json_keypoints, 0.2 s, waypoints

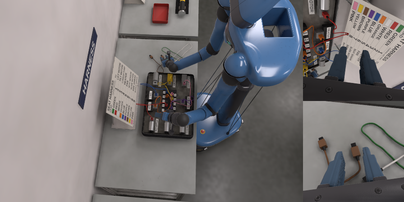R 458 -284 51, 33 -75 -57, -92 -40 1, 36. L 483 333 351, 62 -38 -68, 76 8 65, 28. Base. Camera 442 952 1986, 5 -40 -91, -100 -3 -4
{"right": {"points": [418.7, -193.8, 120.2, 483.2, -272.8, 51.1, 432.3, -295.2, 51.5]}, "left": {"points": [408.2, 378.7, 433.3, 501.1, 335.0, 366.8, 465.1, 331.4, 335.9]}, "base": [0.0, 0.0, 0.000]}

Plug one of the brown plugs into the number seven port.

{"right": {"points": [410.1, -214.9, 104.3, 484.3, -286.0, 36.7, 438.5, -313.9, 37.1]}, "left": {"points": [407.6, 378.1, 433.8, 500.6, 334.4, 367.3, 464.5, 330.8, 336.4]}, "base": [0.0, 0.1, 0.000]}
